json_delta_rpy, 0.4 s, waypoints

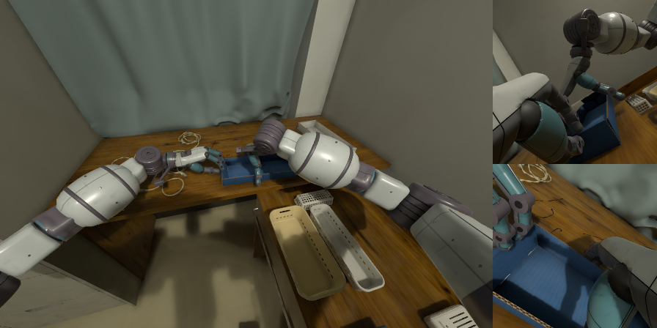R 761 -120 125, -3 0 -100, 100 6 -3, 119, tips 21 -32 141, 30 148 141, 6 148 143. L 759 29 150, 11 -67 -73, -11 73 -68, 6, tips 22 -48 152, 29 -72 154, 6 -76 154. Base. Head -9 40. Camera 228 -12 611, 76 -11 -64, -15 -99 0

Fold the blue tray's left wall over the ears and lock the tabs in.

{"right": {"position": {"x": 0.7, "y": 0.0, "z": 35.9}, "rotation": {"roll": 0.5, "pitch": 0.0, "yaw": 0.0}, "thumb": {"thumb_x": 0.0, "thumb_y": -0.3, "thumb_z": -0.1}, "index": {"index_x": 0.1, "index_y": -0.1, "index_z": -0.1}, "middle": {"middle_x": 0.0, "middle_y": -0.1, "middle_z": 0.5}}, "left": {"position": {"x": 0.6, "y": -2.3, "z": -7.4}, "rotation": {"roll": 0.6, "pitch": 0.2, "yaw": 0.0}, "thumb": {"thumb_x": 0.2, "thumb_y": -0.1, "thumb_z": -0.3}, "index": {"index_x": 0.0, "index_y": 0.4, "index_z": 0.2}, "middle": {"middle_x": 0.0, "middle_y": 0.1, "middle_z": 0.2}}}
